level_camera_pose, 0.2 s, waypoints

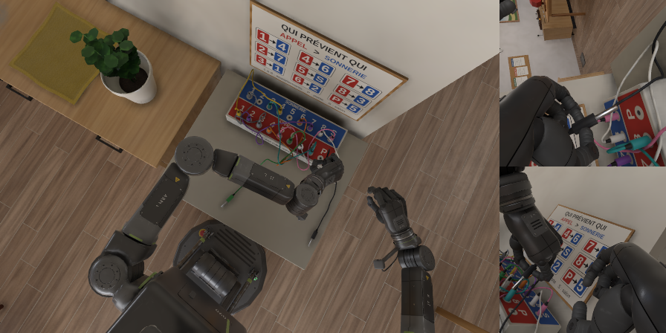R 362 853 54, -35 60 72, -27 -80 54, 10, tips 17 29 106, 18 65 108, 6 43 74, -10 41 66, -21 39 60. L 245 894 167, 0 64 77, -100 -1 1, 1, tips 21 -36 105, 18 -58 107, 7 -45 62, -10 -43 56, -22 -42 50. Base. Camera 1050, 0 99 15, 100 0 0
R591713264465560572473420554010t500500500i500500500m500500500r500500500l500500500 L561723292500564577400499501001t500500500i500500500m500500500r500500500l500500500 B500500500

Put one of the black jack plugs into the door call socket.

R590713264466560572473420554010i499500500m501500499r500500499l499500499 L564726297498551586400499498001t501486493i502513493m500501499r500501500l501501500
